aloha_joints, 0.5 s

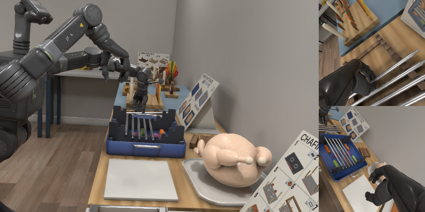R joints 112 67 -63 107 98 -93 19, 422 -292 1182, 0 0 -100, 90 43 0, 32, tips 15 23 124, 23 71 125, 7 70 126, -10 40 66, -21 39 60. L joints 109 49 -121 70 89 -84 115, 553 438 895, 4 -32 -95, 11 -94 32, 7, tips 15 -35 124, 20 -57 125, 4 -58 125, -13 -57 122, -28 -54 109. Torso joints 255. Base. Camera 488 -1456 1349, 8 97 -21, 99 -6 8
[1.908, 0.862, -2.104, 1.215, 1.559, -1.459, 2.013, 0.08, 0.015, -0.035, 0.124, 0.020, -0.057, 0.125, 0.004, -0.058, 0.125, -0.013, -0.057, 0.122, -0.028, -0.054, 0.109, 1.950, 1.165, -1.100, 1.865, 1.717, -1.629, 0.333, 0.34, 0.015, 0.023, 0.124, 0.023, 0.071, 0.125, 0.007, 0.070, 0.126, -0.010, 0.040, 0.066, -0.021, 0.039, 0.060, 0.255, 0.000, 0.000, 0.000]

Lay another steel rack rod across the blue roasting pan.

[2.073, 0.886, -2.082, 1.362, 1.532, -1.568, 1.979, 0.00, 0.016, -0.049, 0.120, 0.020, -0.049, 0.123, 0.005, -0.054, 0.124, -0.012, -0.054, 0.121, -0.027, -0.054, 0.109, 1.952, 1.165, -1.099, 1.864, 1.718, -1.631, 0.334, 0.34, 0.015, 0.024, 0.124, 0.023, 0.071, 0.125, 0.007, 0.070, 0.126, -0.010, 0.040, 0.066, -0.021, 0.040, 0.060, 0.255, 0.000, 0.000, 0.000]
